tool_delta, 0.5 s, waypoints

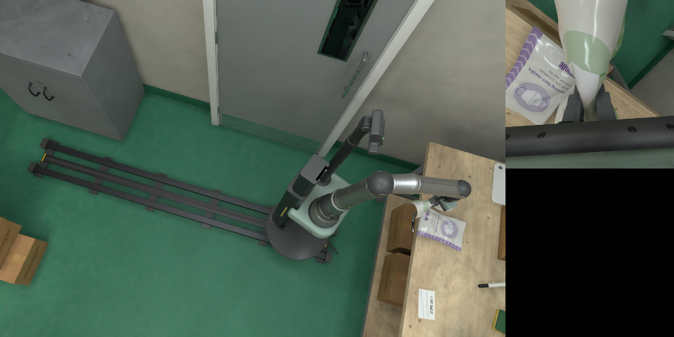R 947 1681 427, 0 100 0, -44 0 90, 13. Base. Camera 1828, 6 94 32, 100 -7 0

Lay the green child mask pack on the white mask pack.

R489471511500500519496 B500500500
